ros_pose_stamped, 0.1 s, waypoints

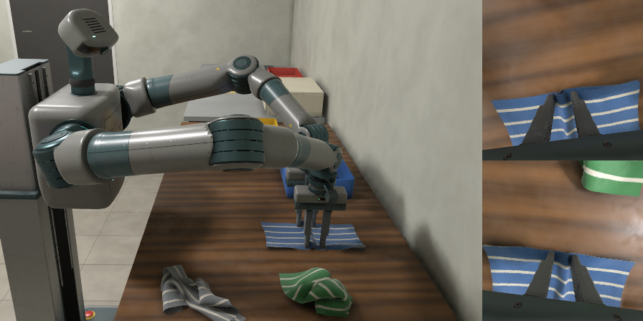R 680 -147 14, 0 7 -100, -100 3 0, 31. L 673 -36 15, 0 -6 -100, 100 -2 0, 30. Base. Camera 449 -1204 676, 2 93 -37, 100 -2 2
right_pose: {position: {x: 0.6801, y: -0.1474, z: 0.0142}, orientation: {x: -0.697, y: 0.716, z: 0.023, w: 0.023}}
right_gripper: {position: 0.0307}
left_pose: {position: {x: 0.6730, y: -0.0357, z: 0.0150}, orientation: {x: 0.713, y: 0.701, z: -0.022, w: 0.022}}
left_gripper: {position: 0.0304}
base: {forward: 0.0000, left: 0.0000, turn_left: 0.000}

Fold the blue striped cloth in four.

right_pose: {position: {x: 0.6802, y: -0.1476, z: 0.0111}, orientation: {x: -0.697, y: 0.716, z: 0.026, w: 0.026}}
right_gripper: {position: 0.0277}
left_pose: {position: {x: 0.6732, y: -0.0351, z: 0.0110}, orientation: {x: 0.714, y: 0.700, z: -0.026, w: 0.023}}
left_gripper: {position: 0.0274}
base: {forward: 0.0000, left: -0.0003, turn_left: -0.001}
